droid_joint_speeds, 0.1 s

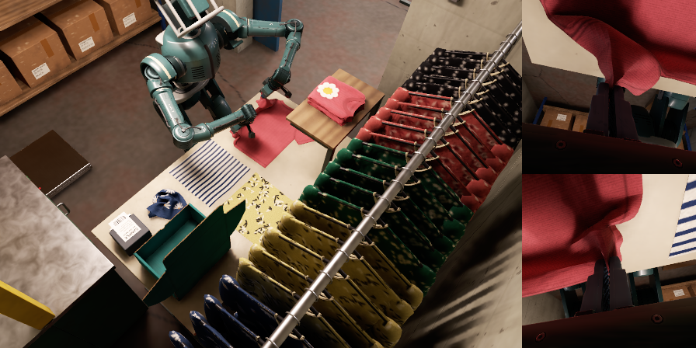R joints 78 25 -89 100 104 -94 75, 339 -60 56, -44 0 -90, -1 -100 0, 4. L joints 88 46 -94 111 111 -97 66, 326 174 100, -45 1 -89, -1 -100 -1, 4. Torso joints 345. Base. Camera 1178 -892 1501, -33 42 -84, 76 65 3

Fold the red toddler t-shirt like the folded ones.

[-0.03, -0.09, 0.03, -0.36, 0.17, -0.15, -0.24, 0.98, 0.04, -0.25, -0.10, -0.61, 0.21, -0.18, -0.33, 0.99, -0.003, 0.000, 0.000, 0.00]
